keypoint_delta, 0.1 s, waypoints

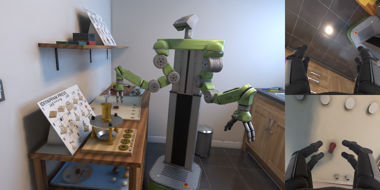R -181 446 1442, 0 100 0, 16 0 -99, 50, tips 18 -33 147, 18 33 147, -18 33 146, -18 -33 146. L 584 471 939, 0 100 0, -47 0 88, 126, tips 18 74 147, 18 -74 146, -18 -74 147, -18 74 147. Base. Camera 1378, 1 26 97, 100 -4 0

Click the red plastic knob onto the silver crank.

R500504501519500494481500502t500500500i500499500m500500501r500500501 L499500500504500497498500504t500500500i500499500m500500500r500500500 B500500500
